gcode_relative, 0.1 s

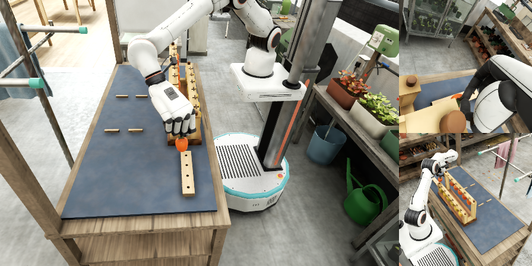R 512 478 945, -2 -1 -100, -64 77 1, 0, tips 24 55 154, 26 74 157, 10 64 90, -14 61 80, -31 60 73. Base. Camera 564 1107 1484, -15 -75 -64, -99 14 6

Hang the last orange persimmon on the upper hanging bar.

G91 G1 X-7.8 Y2.4 Z6.6 A-0.3 B0.4 C-4.2 S0.2
